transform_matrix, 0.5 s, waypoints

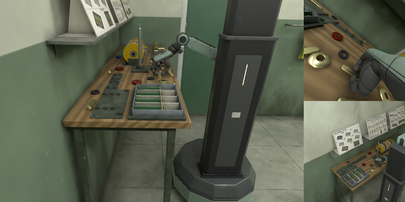R 92 417 2, 1 3 -100, 6 100 3, 6, tips 22 37 129, 24 72 131, 8 52 78, -14 50 70. Base. Camera -1164 485 407, 90 -2 -43, -1 -100 2
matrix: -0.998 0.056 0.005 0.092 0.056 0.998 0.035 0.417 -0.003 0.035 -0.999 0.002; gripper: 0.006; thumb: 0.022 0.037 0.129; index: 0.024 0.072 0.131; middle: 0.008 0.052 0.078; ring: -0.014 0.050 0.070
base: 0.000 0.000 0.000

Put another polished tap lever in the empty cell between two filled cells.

matrix: -0.978 -0.194 0.071 0.013 -0.185 0.975 0.121 0.443 -0.093 0.105 -0.990 0.039; gripper: 0.000; thumb: 0.023 0.050 0.123; index: 0.026 0.059 0.125; middle: 0.008 0.053 0.077; ring: -0.014 0.052 0.067
